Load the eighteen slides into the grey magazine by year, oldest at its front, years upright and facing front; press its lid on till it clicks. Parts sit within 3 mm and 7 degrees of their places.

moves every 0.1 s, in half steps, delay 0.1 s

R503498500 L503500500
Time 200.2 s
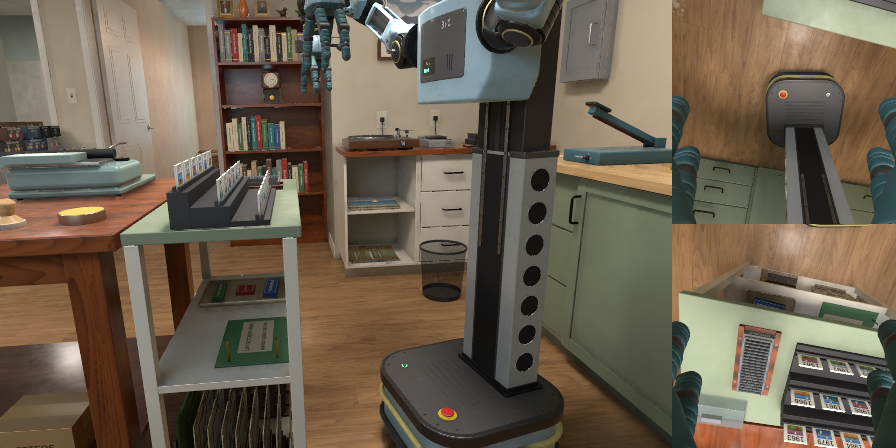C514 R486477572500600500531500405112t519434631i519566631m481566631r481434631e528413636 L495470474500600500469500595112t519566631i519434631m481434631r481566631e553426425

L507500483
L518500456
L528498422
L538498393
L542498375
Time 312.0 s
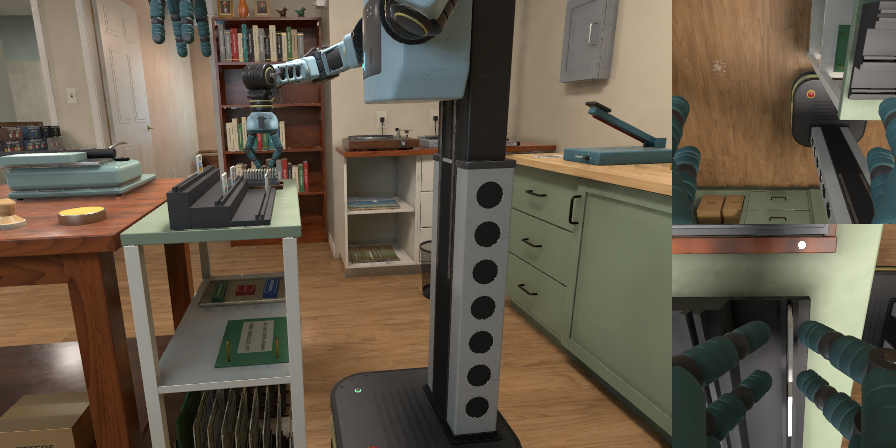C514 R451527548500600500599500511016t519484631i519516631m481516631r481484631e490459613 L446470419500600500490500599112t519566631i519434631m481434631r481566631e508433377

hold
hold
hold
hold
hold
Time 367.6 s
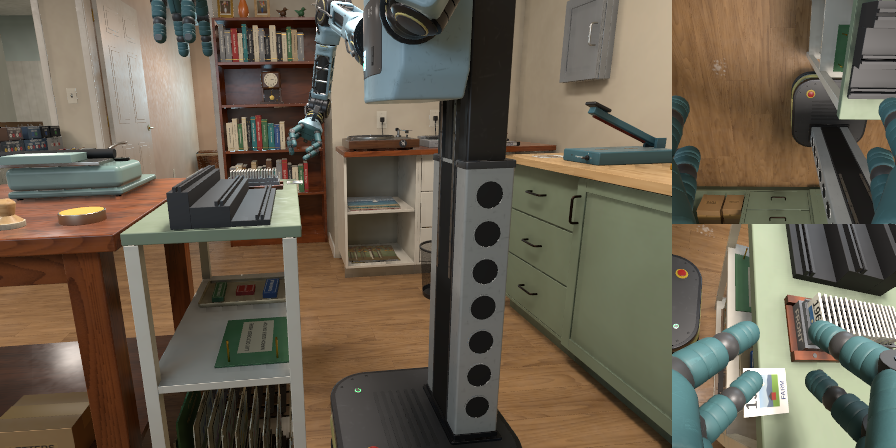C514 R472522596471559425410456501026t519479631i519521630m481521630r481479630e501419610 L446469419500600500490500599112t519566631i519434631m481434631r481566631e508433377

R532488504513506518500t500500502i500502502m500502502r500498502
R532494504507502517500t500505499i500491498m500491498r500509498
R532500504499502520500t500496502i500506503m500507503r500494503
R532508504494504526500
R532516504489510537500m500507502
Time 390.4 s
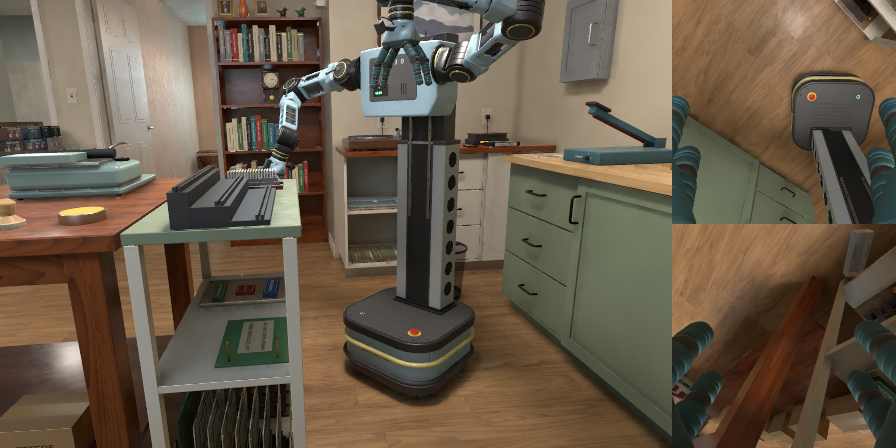C514 R432566661458591504566534433086t519449631i519551631m481551631r481449631e459472722 L539479526500600500428500570112t519566631i519434631m481434631r481566631e613441534

R501560502e500558497 L501560502e500554500
R501558502e499556498 L501558502e500554500
R500554500e499556498 L503554500e500554500
R500550500e500554500 L503552500e500554500
R501550502e500554500 L503550500e499552498
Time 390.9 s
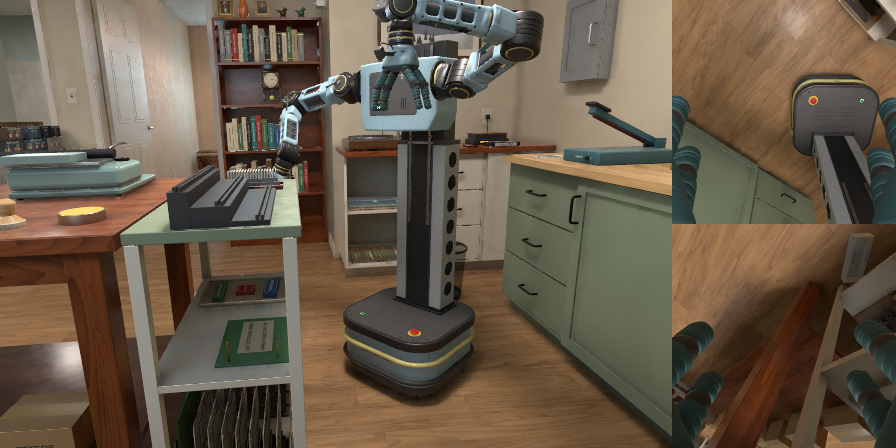C514 R432579661458591504566534433086t519449631i519551631m481551631r481449631e459485721 L539492526500600500428500570112t519566631i519434631m481434631r481566631e613453534

R501546502e500550500 L501546502e497550500
R501552502e499554498 L501550502e499552498
R503550500e499552498 L501550502e500550500
R503548500e500552500 L503550500e500550500
R500548500e500552500 L503550500e500550500
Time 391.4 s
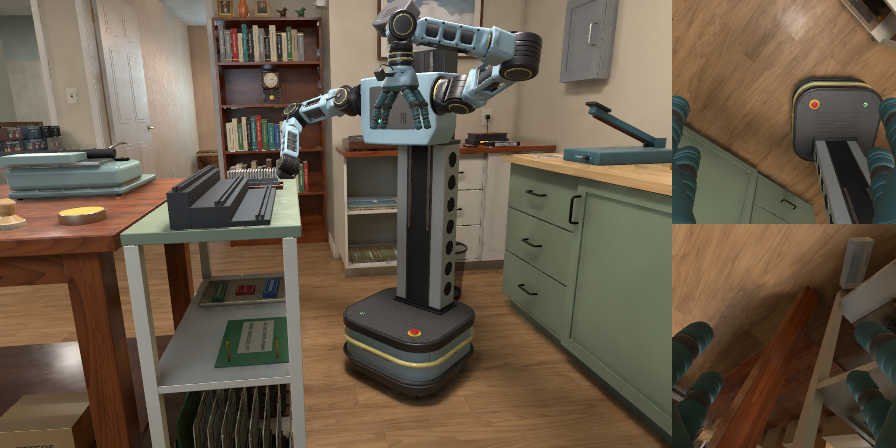C514 R432591661458591504566534433086t519449631i519551631m481551631r481449631e459496721 L539504526500600500428500570112t519566631i519434631m481434631r481566631e613465534

R500548500e500552500 L503548500e497550500
R501552502e499552498 L501552502e499552498
R503548500e500548500 L501546502e497548500
R501546502e500548500 L501546502e498546501
R500548500e500552500 L501548502e498550501
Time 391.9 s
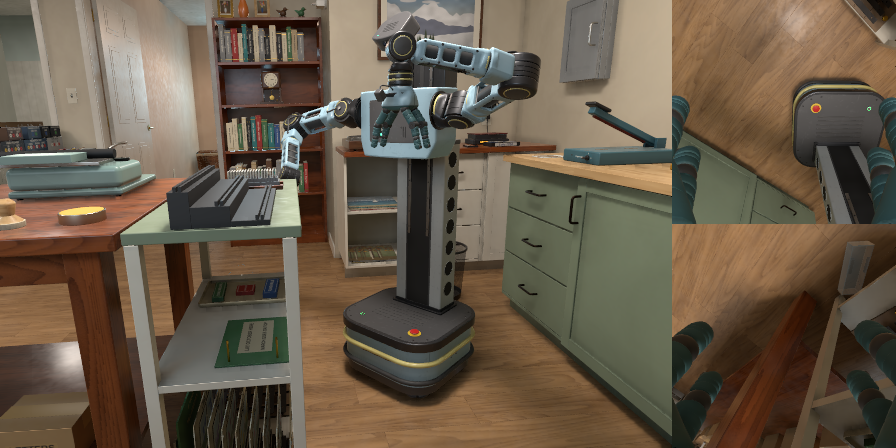C514 R432602661458591504566534433086t519449631i519551631m481551631r481449631e459507721 L539515526500600500428500570112t519566631i519434631m481434631r481566631e613476534

R501552502e500556500 L501554502e500554500
R501552502e500554500 L503552500e499556498
R503550500e500552500 L503550500e499552498
R502546499e499550498 L503548500e500548500
R500550500e499552498 L501550502e500550500
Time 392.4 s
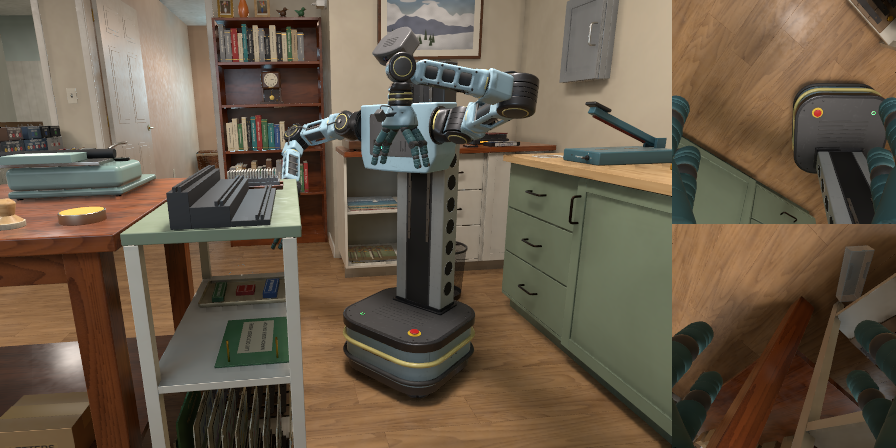C514 R432613661458591504566534433086t519449631i519551631m481551631r481449631e459519722 L539526526500600500428500570112t519566631i519434631m481434631r481566631e613488534

R500550500e500552500 L501550502e497550500
R501548502e500550500 L501546502e497550500
R501548502e500550500 L503548500e500550500
R501550502e499552498 L503550500e500550500
R501552502e499552498 L503552500e500552500
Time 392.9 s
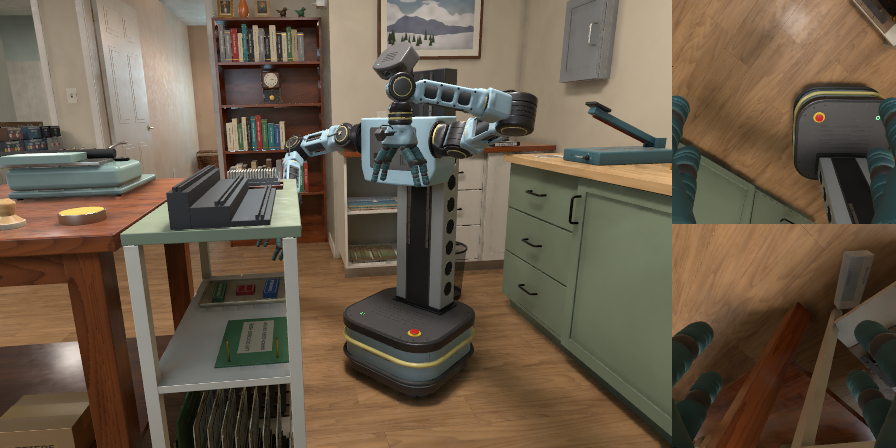C514 R432624661458591504566534433086t519449631i519551631m481551631r481449631e459530722 L539538527500600500428500570112t519566631i519434631m481434631r481566631e613499534

R502550499e500552500 L501550502e497552500
R500548500e500552500 L500550500e497550500
R502550499e500552500 L500550500e497550500
R501548502e500552500 L501548502e500550500
R501550502e500552500 L501550502e500552500
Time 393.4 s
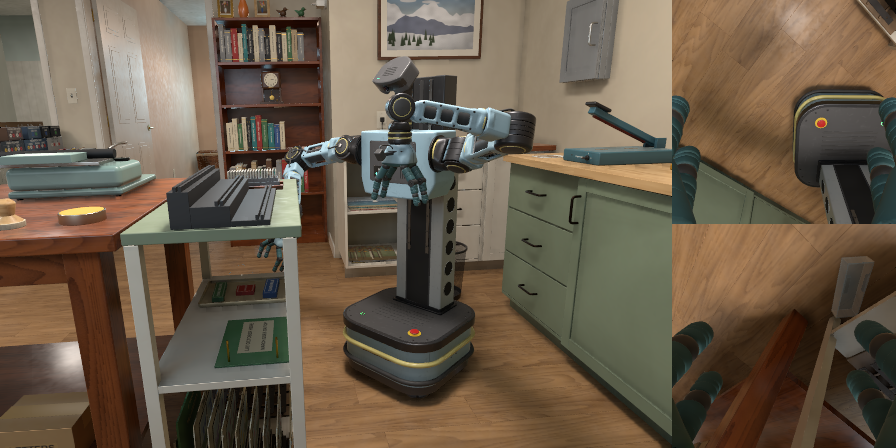C514 R432636661458591504566534433086t519449631i519551631m481551631r481449631e459542721 L539549526500600500428500570112t519566631i519434631m481434631r481566631e613510534

R501552502e500554500 L503552500e500552500
R500552500e499554498 L503552500e500552500
R500550500e500552500 L503550500e499552498
R500546500e500550500 L501548502e499548498
R503544500e500546500 L501546502e497546500
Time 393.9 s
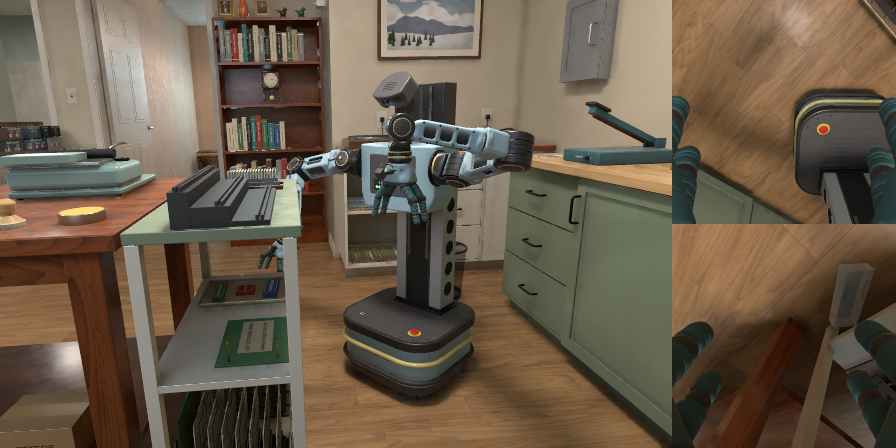C514 R432647661458591504566534433086t519449631i519551631m481551631r481449631e459553722 L539561527500600500428500570112t519566631i519434631m481434631r481566631e613522534

R502540499e500544500 L501540502e497544500
R500534500e498538501 L500534500e497540500
R501526502e500532503 L500526500e496534501
R501518502 L503518500e498524501
L503510500
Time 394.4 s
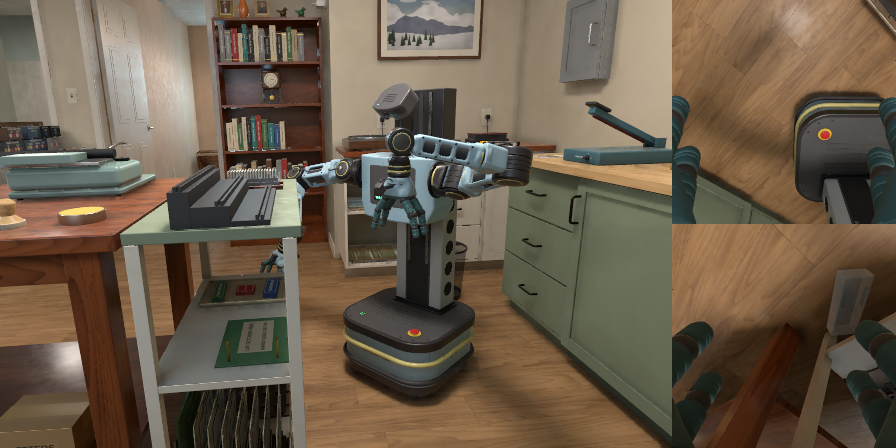C514 R432655661458591504566534433086t519449631i519551631m481551631r481449631e459562722 L539569527500600500428500570112t519566631i519434631m481434631r481566631e613531534

hold
hold
hold
hold
R500502500
R500506500e499508498 L501506502e500506500
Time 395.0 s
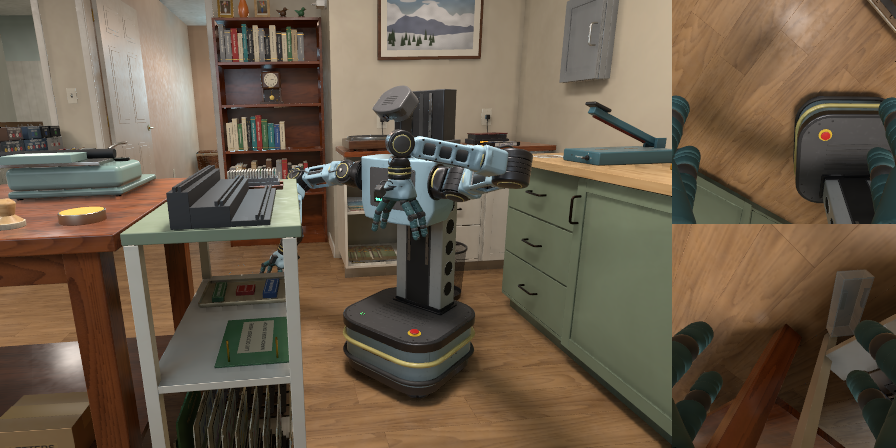C514 R432656661458591504566534433086t519449631i519551631m481551631r481449631e459563722 L539570526500600500428500570112t519566631i519434631m481434631r481566631e613533534

R500516500e499518498 L501516502e500516500
R502526499e500530500 L501528502e499528498
R500538500e500540500 L500538500e499538498
R501548502e499548498 L502548499e500546500
R500558500e499556498 L503558500e500554500
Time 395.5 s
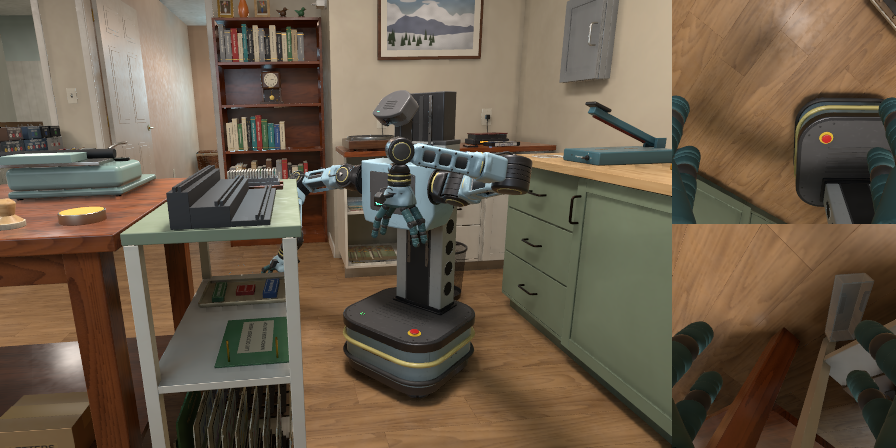C514 R432662661458591504566534433086t519449631i519551631m481551631r481449631e459568722 L539575527500600500428500570112t519566631i519434631m481434631r481566631e613537534

R500560500e499560498 L501560502e502556499
R500556500e499556498 L501556502e500554500
R501554502e500554500 L500554500e500554500
R501552502e500554500 L501552502e500554500
R501552502e500554500 L501552502e499554498
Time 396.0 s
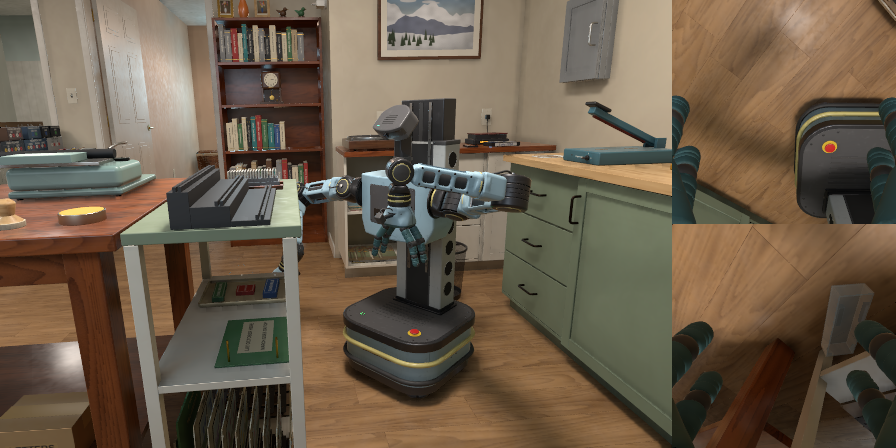C514 R432675661458591504566534433086t519449631i519551631m481551631r481449631e459580721 L539588527500600500428500570112t519566631i519434631m481434631r481566631e613549534

R500548500e500552500 L501548502e499550498
R500546500e500548500 L502546499e500548500
R502548499e500550500 L502548499e500548500
R502548499e500550500 L500548500e500548500
R500546500e500548500 L501546502e500548500
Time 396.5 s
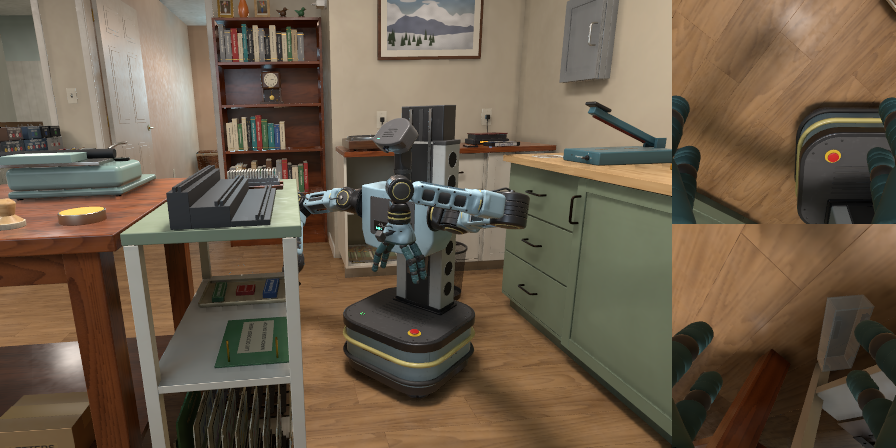C514 R432686661458591504566534433086t519449631i519551631m481551631r481449631e459592721 L539599526500600500428500570112t519566631i519434631m481434631r481566631e613560534

R501544502e500546500 L501544502e498548501
R501550502e500552500 L501550502e500552500
R500552500e500554500 L500552500e500554500
R500552500e500554500 L500552500e500554500
R500552500e500554500 L502552499e500554500
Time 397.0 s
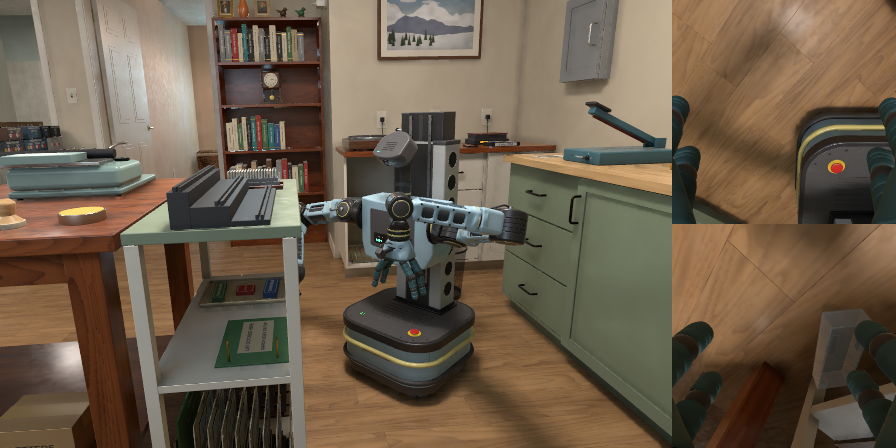C514 R432697661458591504566534433086t519449631i519551631m481551631r481449631e459603722 L539610527500600500428500570112t519566631i519434631m481434631r481566631e613572534

R500552500e500554500 L503552500e500554500
R500552500e500554500 L501554502e500554500
R500554500e500554500 L501554502e500554500
R501552502e500552500 L501552502e500552500
R500546500e500550500 L500546500e498550501
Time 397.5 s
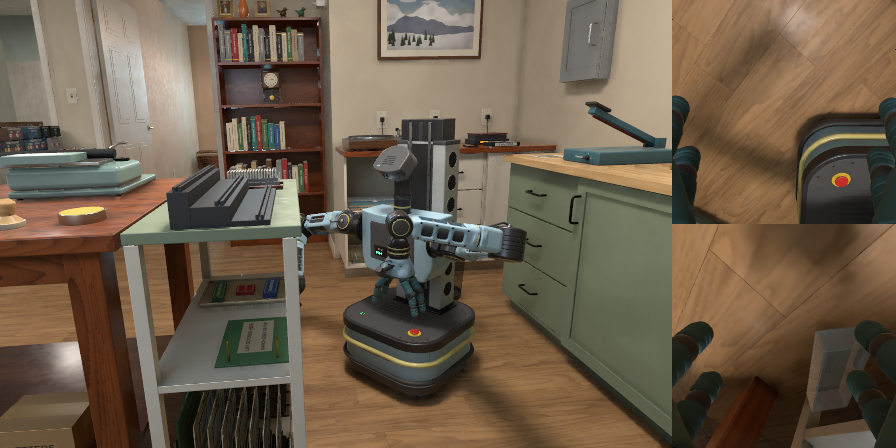C514 R432709661458591504566534433086t519449631i519551631m481551631r481449631e459615722 L539622527500600500428500570112t519566631i519434631m481434631r481566631e613584534

R500538500e500546503 L500540500e497548500
R500528500e500536503 L500530500e497538500
R503518500 L503518500e500526500
Le500510500
R500504500
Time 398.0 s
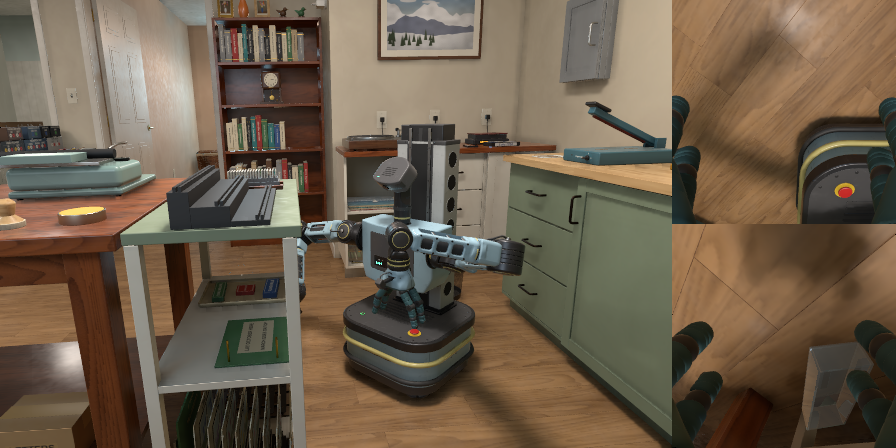C514 R432716661458591504566534433086t519449631i519551631m481551631r481449631e459624722 L539629527500600500428500570112t519566631i519434631m481434631r481566631e613593534

L500502500
hold
hold
hold
R499514484t500503501i500496501m500497501r500504501
R499528467t500508501i500487501m500488501r500513501
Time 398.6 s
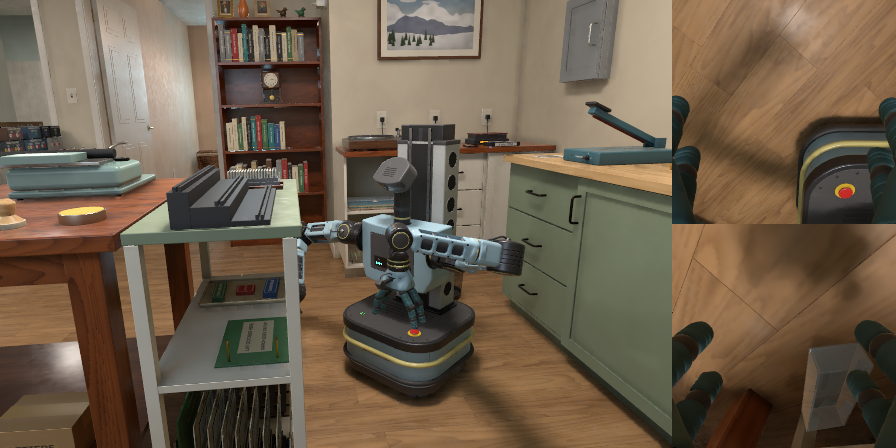C514 R432717661458591504566534433086t519449631i519551631m481551631r481449631e459624722 L539630527500600500428500570112t519566631i519434631m481434631r481566631e613593534

R498546448499502498500t500503501i500495501m500495501r500506501
R495556437t500509500i500486500m500486500r500514500
R490560429t500498499i500505499m500504499r500495499
R482560429497500500500t500497499
R469558434i500508499
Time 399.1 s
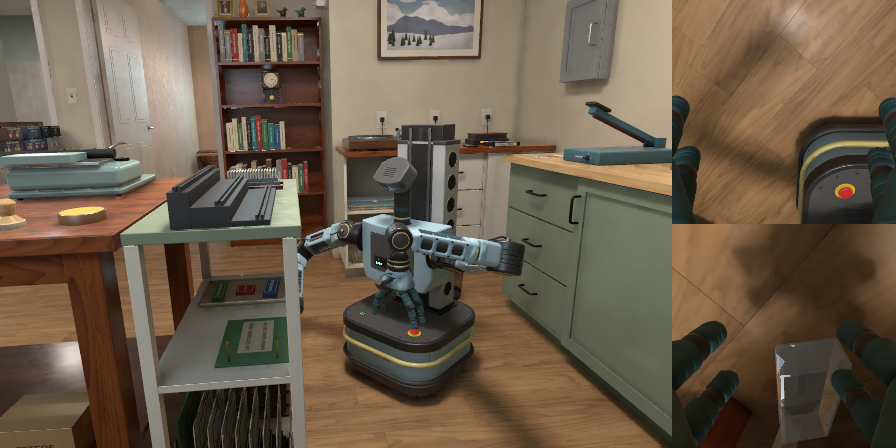C514 R430728648459591504566533433070t519456631i519542632m481542632r481458632e458639714 L539630527500600500428500570112t519566631i519434631m481434631r481566631e613593534

R456552441
R456538455
R467524470
R476514483
R483508490e496504483
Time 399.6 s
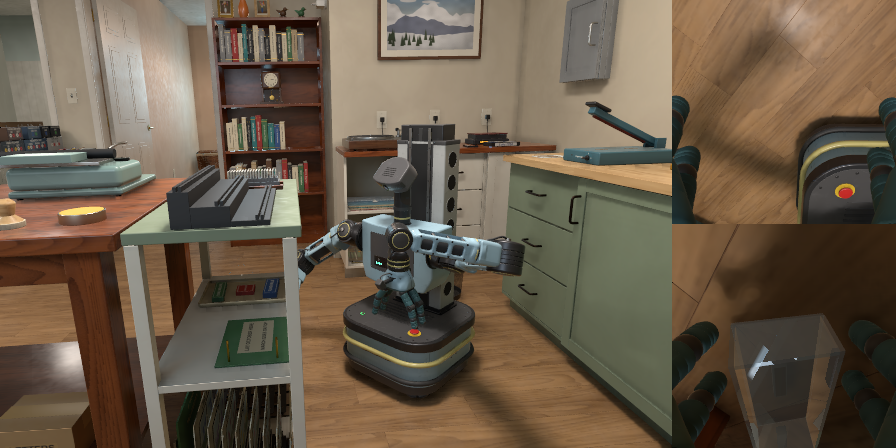C514 R423737637460591504566532432079t519452631i519548631m481548631r481452631e459650702 L539630526500600500428500570112t519566631i519434631m481434631r481566631e613593534

hold
hold
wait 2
R499500498t500505500i500494500m500495500r500506500
hold
R499498498t500505500m500495500
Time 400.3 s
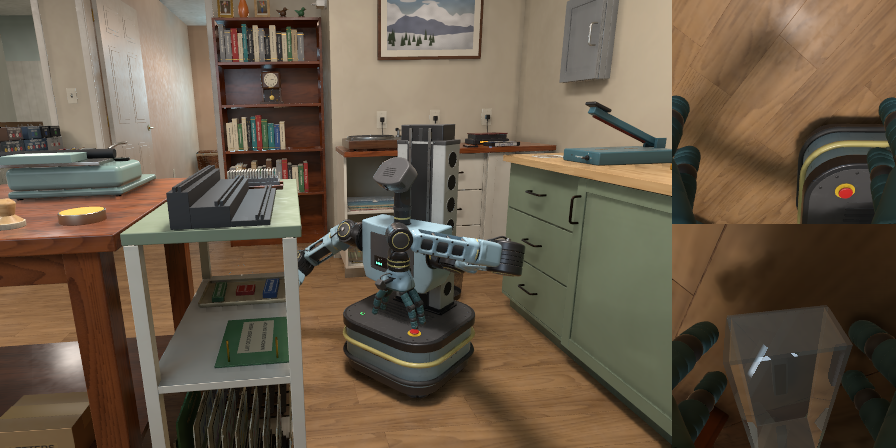C514 R421738636459591503566532432078t519453631i519547631m481547631r481453631e458651700 L539630526500600500428500570112t519566631i519434631m481434631r481566631e613593534

R499498498t500505500i500495500m500495500r500505500
Rt500505500i500495500m500495500r500505500
Rt500505500i500495500m500495500r500505500
Rt500500501i500495500m500499500r500505500
Rt500501500i500498500m500498500r500502500
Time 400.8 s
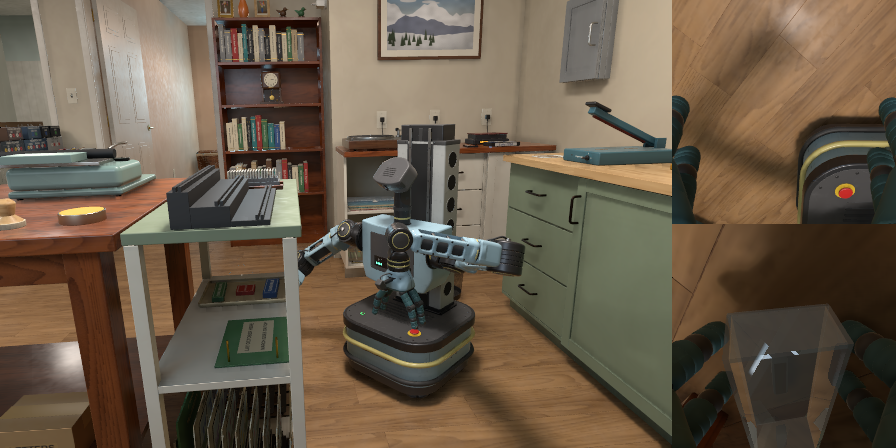C514 R421738636459591503566532432064t519460631i519540631m481541631r481460631e458651699 L539630526500600500428500570112t519566631i519434631m481434631r481566631e613593534

Rt500508499i500488499m500488499r500512499
Rt500516498i500478497m500477497r500522497
Rt500520496i500471494m500470494r500529494
Rt500519497
R501494502
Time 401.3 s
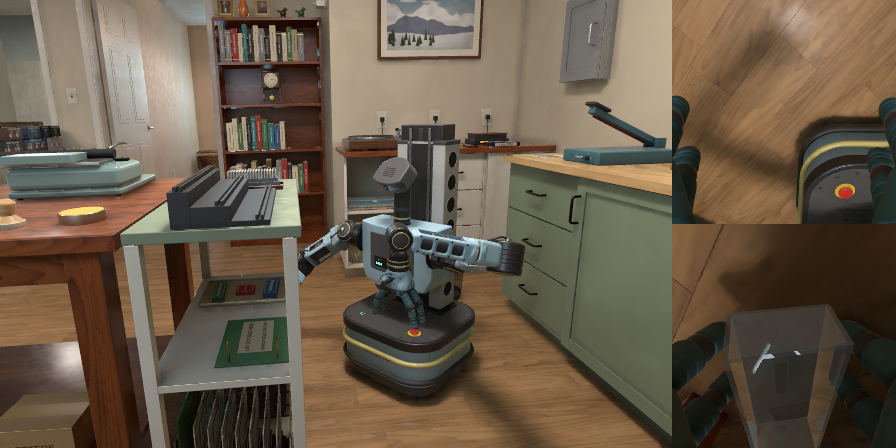C514 R421738636459591503566532432060t519462631i519538631m481540631r481463631e458651699 L539630526500600500428500570112t519566631i519434631m481434631r481566631e613593534

R502488503r500527494
R507482510
R513478522
R529474541
R540470560
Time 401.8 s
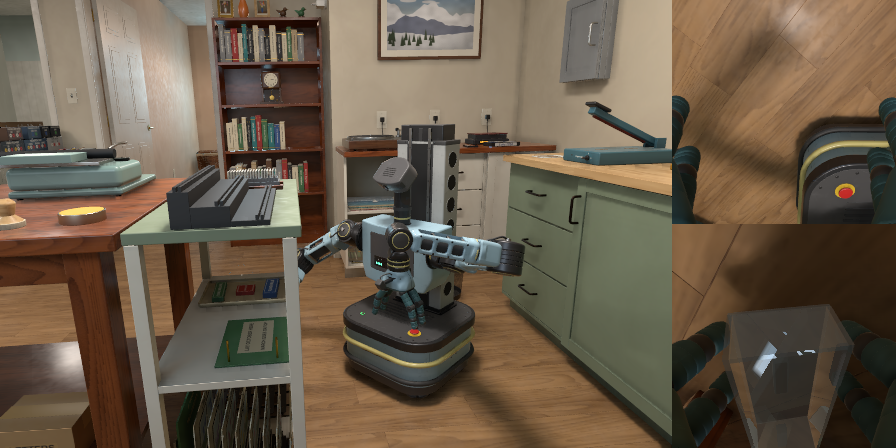C514 R422735639459591503566532432060t519462631i519538631m481540631r481463631e458649702 L539630526500600500428500570112t519566631i519434631m481434631r481566631e613593534

R545460571
R544450577
R534446566
R523452550502502499500
R512468528
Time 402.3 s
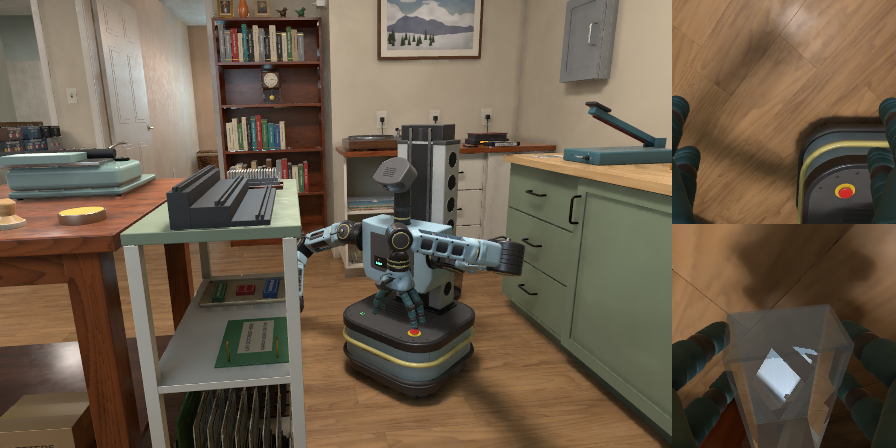C514 R431725653459591503566532432060t519462631i519538631m481540631r481463631e458637716 L539630527500600500428500570112t519566631i519434631m481434631r481566631e613593534

hold
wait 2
R500498500
R501498504499502498500
R504496527496510488500
R509494552495520472500
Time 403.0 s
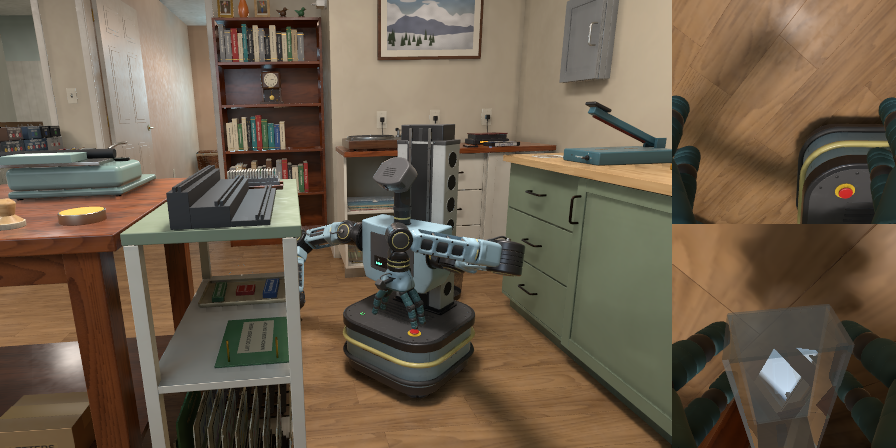C514 R432723656460592504566532432060t519462631i519538631m481540631r481463631e458632719 L539630527500600500428500570112t519566631i519434631m481434631r481566631e613593534

R524486569492530457500
R537478570487538443500
R547464557482542437500
R553452541480542433500
R555436523476540434500
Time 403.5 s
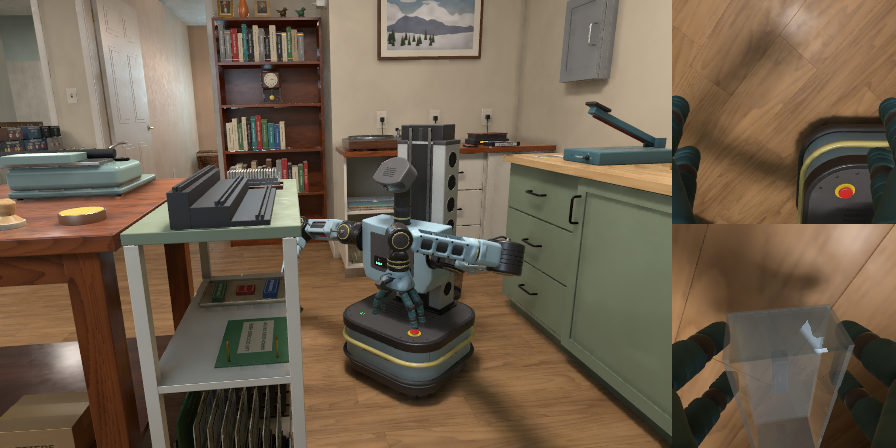C514 R439720669493600503555506417060t519462631i519538631m481540631r481463631e460617724 L539630527500600500428500570112t519566631i519434631m481434631r481566631e613593534

R552424508474540435500
R547410494471538435500
R542398483469536434500
R533384474465534436500e520474515
R525374470464532438500
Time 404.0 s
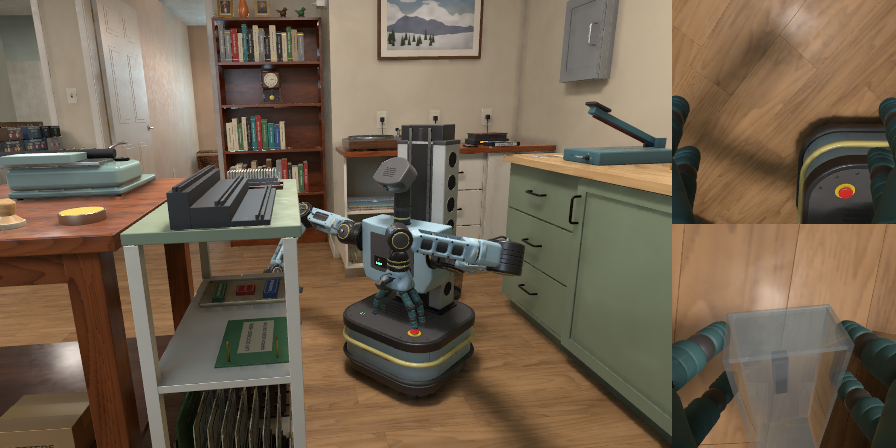C514 R451703671539590480522469407060t519462631i519538631m481540631r481463631e464603728 L539630527500600500428500570112t519566631i519434631m481434631r481566631e613593534

R518362466462530439500
R508354465460530440500
R499346467459528441500
R491342470457526442500
R483338473458524444500
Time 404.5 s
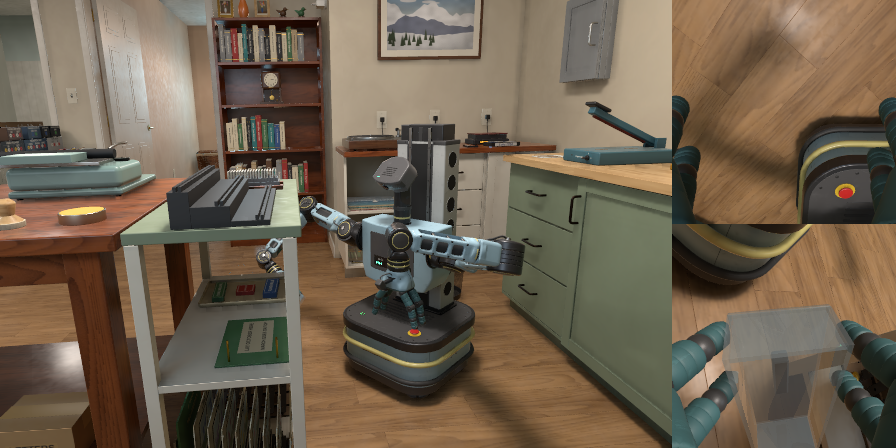C514 R455672663564555447480444419060t519462631i519538631m481540631r481463631e469597731 L539630527500600500428500570112t519566631i519434631m481434631r481566631e613593534

R477336477458522444500
R470334482458520447500e514498510
R465336488457520449500e515502511
R463338492458518451500
R460340499458516451500
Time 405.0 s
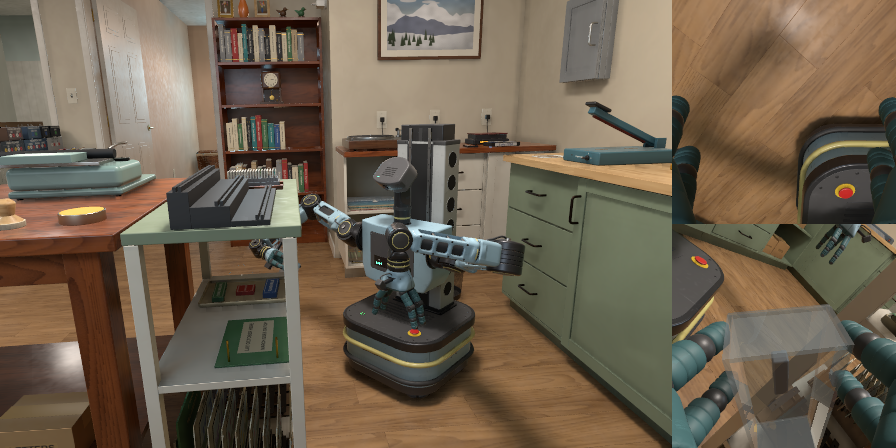C514 R450635657566508425444439444060t519462631i519538631m481540631r481463631e472596733 L539630527500600500428500570112t519566631i519434631m481434631r481566631e613593534

R458344503460514453500
R456350507459514455500
R457356508460512457500
R456360511461510459500
R458366513464510459500
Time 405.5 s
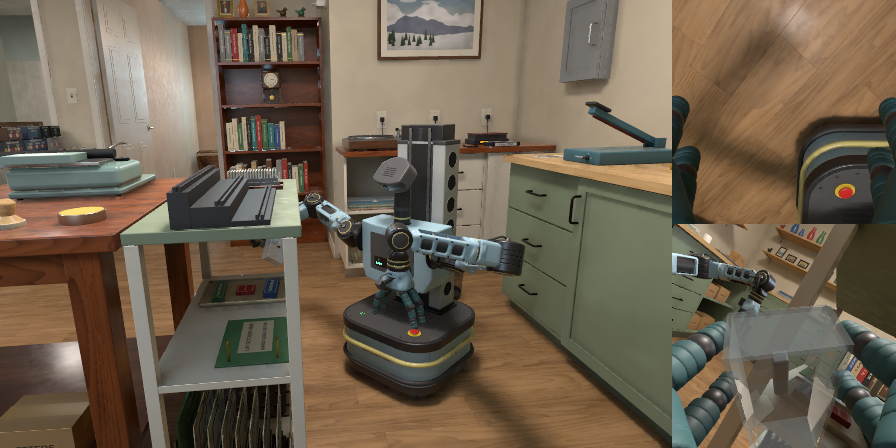C514 R440600657552465422419451468060t519462631i519538631m481540631r481463631e474594735 L539630527500600500428500570112t519566631i519434631m481434631r481566631e613593534

R460374513464510459500
R463380514465508461500
R465388512466506462500
R468392513468506464500
R471398511469506466500
